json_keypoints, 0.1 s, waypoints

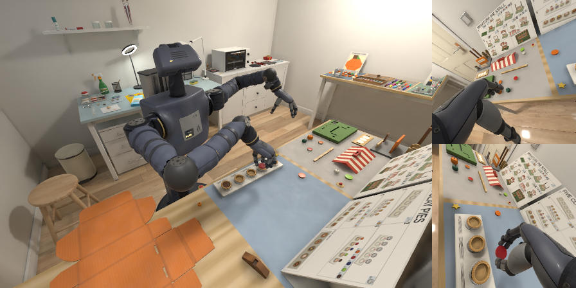R 463 86 91, 0 0 -100, 87 49 0, 26, tips 14 25 125, 24 65 126, 6 66 125, -10 42 60, -22 40 55. L 380 450 170, 0 0 -100, -98 -21 0, 96, tips 15 12 123, 21 -106 124, 4 -106 125, -13 -107 122, -28 -104 102. Base. Camera 701 -494 621, -54 62 -57, 76 64 -3
{"right": {"points": [462.4, 85.9, 211.0, 442.6, 74.6, 91.0, 482.5, 96.8, 91.1], "thumb": [14.3, 24.7, 124.7], "index": [24.0, 64.8, 125.9], "middle": [6.0, 66.2, 125.1], "ring": [-9.6, 41.8, 60.1], "little": [-21.6, 39.8, 54.6]}, "left": {"points": [380.3, 450.5, 289.6, 323.5, 438.5, 169.6, 437.1, 462.4, 169.6], "thumb": [15.1, 12.0, 123.1], "index": [21.1, -105.7, 124.2], "middle": [4.0, -106.2, 125.3], "ring": [-12.5, -106.9, 121.6], "little": [-28.1, -104.4, 102.2]}, "base": [0.0, 0.0, 0.000]}

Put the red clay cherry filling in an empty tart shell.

{"right": {"points": [448.7, 124.6, 199.7, 434.6, 116.8, 79.7, 462.2, 132.7, 79.6], "thumb": [15.7, 30.9, 123.0], "index": [23.8, 61.2, 125.3], "middle": [5.9, 64.1, 124.5], "ring": [-9.7, 40.6, 61.1], "little": [-21.5, 39.8, 54.5]}, "left": {"points": [380.0, 450.5, 289.9, 323.2, 438.6, 169.9, 436.7, 462.3, 170.0]}}
